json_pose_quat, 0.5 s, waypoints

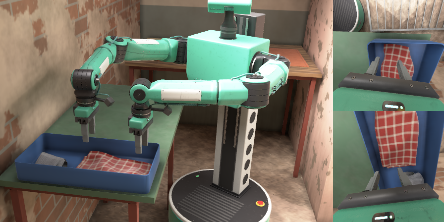R 783 -131 115, -1 -1 -100, 88 48 -1, 53. L 691 42 90, 2 1 -100, 94 35 2, 52. Base. Camera 1531 806 731, -72 -56 -41, -62 78 2
{"right": {"position": [0.783, -0.131, 0.115], "rotation": [0.002, -0.509, -0.861, 0.004], "gripper": 0.053}, "left": {"position": [0.691, 0.042, 0.090], "rotation": [0.002, 0.568, 0.823, 0.010], "gripper": 0.052}, "base": [0.000, 0.000, 0.000]}

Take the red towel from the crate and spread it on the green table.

{"right": {"position": [0.772, -0.126, 0.053], "rotation": [0.014, -0.509, -0.861, 0.023]}, "left": {"position": [0.685, 0.047, 0.039], "rotation": [0.009, 0.568, 0.822, 0.024]}}
